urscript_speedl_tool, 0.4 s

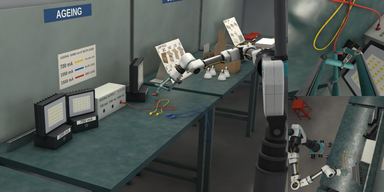R 97 771 2479, -62 78 9, -77 -63 11, 34, tips 0 53 154, 8 2 199, -8 3 199. Base. Camera 811, 0 30 95, 100 -1 0

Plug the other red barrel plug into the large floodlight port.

speedl(in_tool([0.000, 0.002, 0.007, 0.00, 0.00, 0.00]), a=5)
rq_move(189)
set_thumb([0.000, 0.000, 0.000])
set_index([0.000, 0.000, 0.000])
set_middle([0.000, 0.000, 0.000])
set_base([0.000, 0.000, 0.000])
